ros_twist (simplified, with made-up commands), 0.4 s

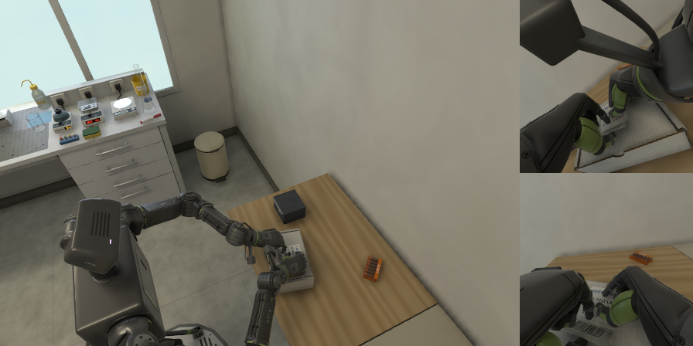R 607 -3 951, 27 67 -69, 96 -27 11, 6, tips 20 32 123, 16 62 124, 7 44 73, -10 40 65, -21 39 59. L 557 21 967, 23 -5 -97, -96 13 -23, 9, tips 15 -29 124, 16 -63 125, 6 -43 70, -10 -40 65, -21 -39 58. Base. Camera 266 -598 2106, 25 66 -71, 91 -41 -5

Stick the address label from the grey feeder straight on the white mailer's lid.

right_twist: {linear: {x: -0.003, y: 0.001, z: 0.002}, angular: {x: 0.00, y: 0.00, z: 0.00}}
right_gripper: {position: 0.014}
right_thumb: {thumb_x: 0.000, thumb_y: 0.000, thumb_z: 0.000}
right_index: {index_x: 0.000, index_y: 0.000, index_z: 0.000}
right_middle: {middle_x: 0.000, middle_y: 0.000, middle_z: 0.000}
right_ring: {ring_x: 0.000, ring_y: 0.000, ring_z: 0.000}
right_little: {little_x: 0.000, little_y: 0.000, little_z: 0.000}
left_twist: {linear: {x: -0.036, y: 0.011, z: 0.006}, angular: {x: 0.01, y: 0.04, z: 0.01}}
left_gripper: {position: 0.007}
left_thumb: {thumb_x: 0.000, thumb_y: -0.010, thumb_z: 0.002}
left_index: {index_x: 0.000, index_y: 0.000, index_z: 0.000}
left_middle: {middle_x: 0.000, middle_y: 0.000, middle_z: 0.006}
left_ring: {ring_x: 0.000, ring_y: 0.000, ring_z: 0.003}
left_little: {little_x: -0.001, little_y: 0.000, little_z: 0.003}
cmd_vel: {linear: {x: 0.000, y: 0.000}, angular: {z: 0.000}}
